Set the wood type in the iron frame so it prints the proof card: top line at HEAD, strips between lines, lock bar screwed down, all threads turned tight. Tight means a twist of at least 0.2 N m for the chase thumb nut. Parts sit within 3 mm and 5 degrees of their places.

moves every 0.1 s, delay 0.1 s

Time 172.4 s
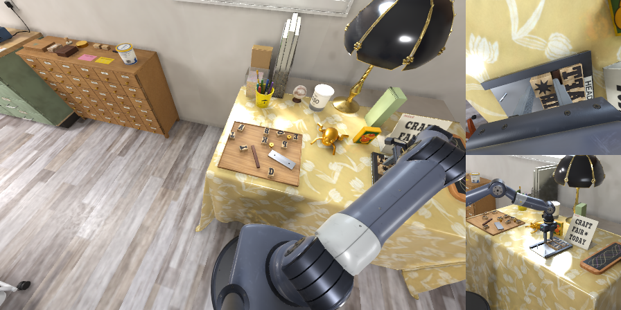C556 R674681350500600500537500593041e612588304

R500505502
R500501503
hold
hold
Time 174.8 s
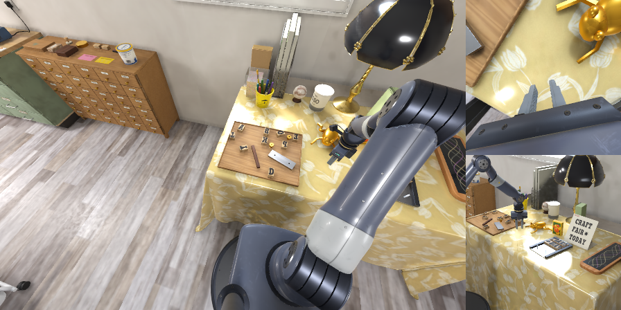C556 R605675359500600500577500564027e576553310

R436499507500513500500
R436500507500513501500
R436499506500513501500
R436499506500512501500
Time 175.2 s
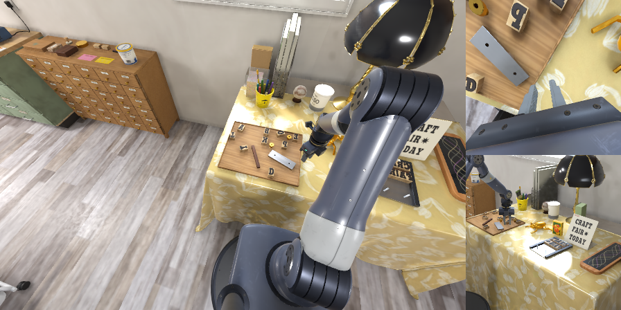C556 R580675362501600500587499549027e565550312

R435499507501513501500
R437500507501513501500
R438499507500513501500
R443499506500512501500
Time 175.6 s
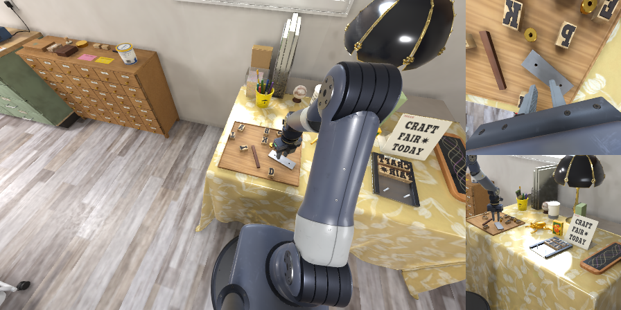C556 R549675365501600500596499529027e546549314

R450500505500510501500
R459500504500508501500
R472499503500506501500
R482499501500504501500
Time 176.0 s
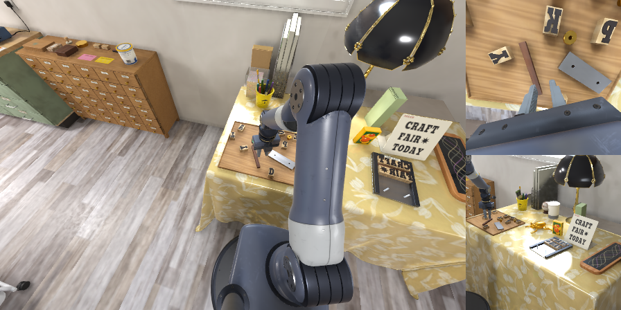C556 R531675367501600500599499516027e536550315

R490502500
R496505500
R500505500
R501504499
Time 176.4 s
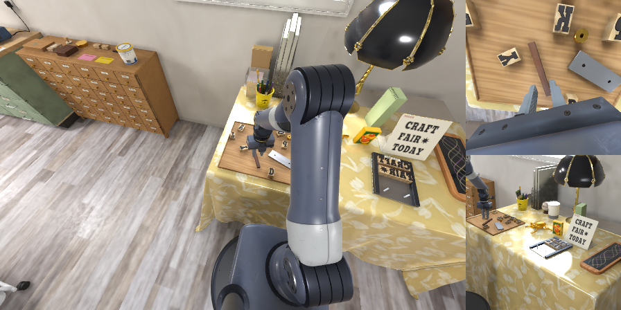C556 R528677367500600500599500515027e535551316

R501502499
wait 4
R501499499
R502499499
hold
